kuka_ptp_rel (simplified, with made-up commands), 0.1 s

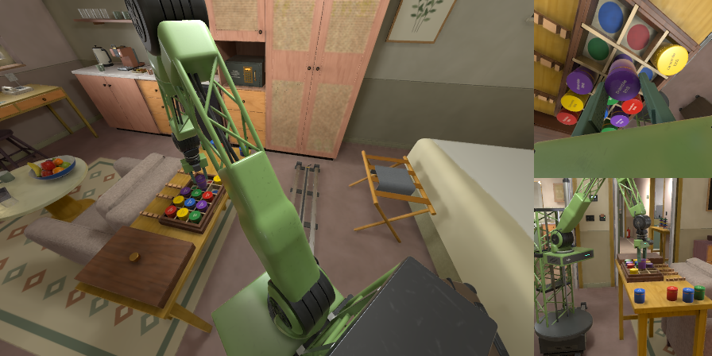R joints -4 36 119 0 25 8, 740 41 103, 0 0 -100, -8 -100 0, 49. Torso joints 609. Base. Camera 6 147 754, 58 -42 -70, -59 -81 0

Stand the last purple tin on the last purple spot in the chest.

PTP_REL {A1 -0.01, A2 0.97, A3 0.22, A4 -0.03, A5 -1.13, A6 0.04}
GRIP(39.6)
